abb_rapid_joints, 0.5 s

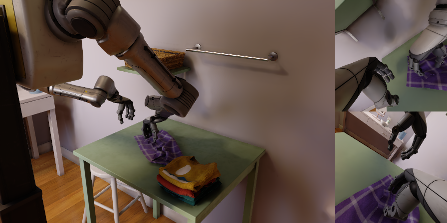R joints 42 19 -71 72 67 -36 -30, 572 43 23, 0 3 -100, 17 98 3, 44, tips 14 21 134, 25 81 135, 6 81 135, -11 81 132. L joints 19 38 -62 107 -5 -71 79, 534 171 104, 3 0 -100, -100 -9 -3, 44, tips 14 -21 134, 24 -81 136, 6 -81 135, -11 -81 131. Torso joints 905. Base. Camera -352 -831 662, 72 59 -36, 64 -77 0
T_ROB_R: MoveAbsJ [41.9,18.5,-71.2,71.9,67.2,-36.3,-30.3], vmax, fine, tool0;
T_ROB_R: g_MoveTo 43.9;
T_ROB_R: Set_thumb [13.7,20.7,133.8];
T_ROB_R: Set_index [25.1,80.6,135.4];
T_ROB_R: Set_middle [6.1,81.0,135.3];
T_ROB_R: Set_ring [-11.2,81.0,131.7];
T_ROB_L: MoveAbsJ [19.2,37.8,-62.4,107.3,-4.7,-70.9,79.2], vmax, fine, tool0;
T_ROB_L: g_MoveTo 44.0;
T_ROB_L: Set_thumb [13.7,-20.6,134.0];
T_ROB_L: Set_index [24.5,-80.8,135.8];
T_ROB_L: Set_middle [6.1,-80.8,135.3];
T_ROB_L: Set_ring [-11.3,-80.9,131.2];
Set_torso [905.4];
Set_base [0.0,0.0,0.0];

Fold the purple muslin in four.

T_ROB_R: MoveAbsJ [41.7,18.7,-71.2,72.2,67.1,-36.2,-30.4], vmax, fine, tool0;
T_ROB_R: g_MoveTo 44.1;
T_ROB_R: Set_thumb [13.5,20.6,133.8];
T_ROB_R: Set_index [24.9,81.0,135.3];
T_ROB_L: g_MoveTo 43.7;
T_ROB_L: Set_thumb [13.5,-21.3,134.4];
T_ROB_L: Set_index [24.4,-80.8,135.8];
T_ROB_L: Set_middle [6.2,-81.4,135.2];
Set_base [0.1,0.1,0.0];
